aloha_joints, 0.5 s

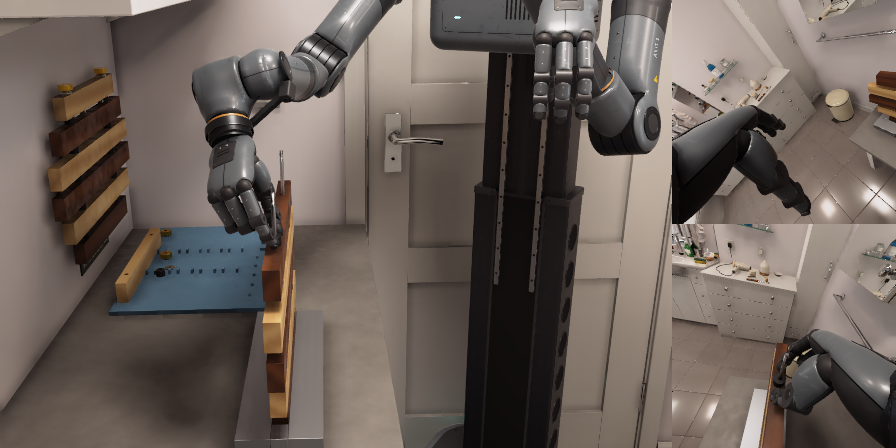R joints 42 19 -22 68 50 -63 11, 701 -83 294, -18 37 -91, 94 32 -5, 15, tips 16 25 123, 26 69 125, 6 44 71, -13 40 63. L joints 20 8 -12 128 -10 -115 30, 509 216 464, 0 0 -100, -94 -33 0, 96, tips 17 13 122, 29 -106 123, 6 -107 125, -18 -107 121. Torso joints 897. Camera 1424 490 627, -79 -51 -33, -54 84 -2
[0.356, 0.138, -0.207, 2.236, -0.179, -2.008, 0.530, 1.00, 0.017, 0.013, 0.122, 0.029, -0.106, 0.123, 0.006, -0.107, 0.125, -0.018, -0.107, 0.121, 0.731, 0.326, -0.385, 1.179, 0.878, -1.101, 0.198, 0.15, 0.016, 0.025, 0.123, 0.026, 0.069, 0.125, 0.006, 0.044, 0.071, -0.013, 0.040, 0.063, 0.897]

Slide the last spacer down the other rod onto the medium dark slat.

[0.357, 0.137, -0.211, 2.237, -0.182, -2.010, 0.531, 1.00, 0.017, 0.013, 0.122, 0.029, -0.106, 0.123, 0.006, -0.107, 0.125, -0.018, -0.107, 0.121, 0.680, 0.397, -0.351, 1.280, 0.890, -1.161, 0.187, 0.17, 0.017, 0.025, 0.123, 0.026, 0.069, 0.125, 0.006, 0.044, 0.075, -0.013, 0.040, 0.066, 0.897]
